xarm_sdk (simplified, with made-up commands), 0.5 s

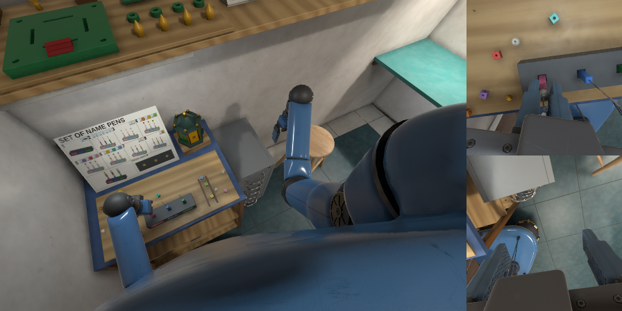R 485 -415 226, 0 0 -100, 0 -100 0, 94. L 406 226 127, 17 -4 -98, -22 -98 0, 15. Base. Camera 92 -24 927, 47 -18 -87, -35 -94 0
right.set_servo_cartesian([484.8, -415.0, 225.5, 180.0, 0.0, 0.0])
right.set_gripper_position(850)
left.set_servo_cartesian([405.9, 226.3, 126.8, 179.9, -10.1, -12.6])
left.set_gripper_position(131)
base.move(0.0, 0.0, 0.0)

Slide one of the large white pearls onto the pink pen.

right.set_servo_cartesian([484.9, -415.1, 225.4, 180.0, 0.0, 0.0])
left.set_servo_cartesian([405.4, 226.4, 102.7, 179.9, -10.2, -12.6])
left.set_gripper_position(110)
base.move(-0.1, 0.1, 0.0)
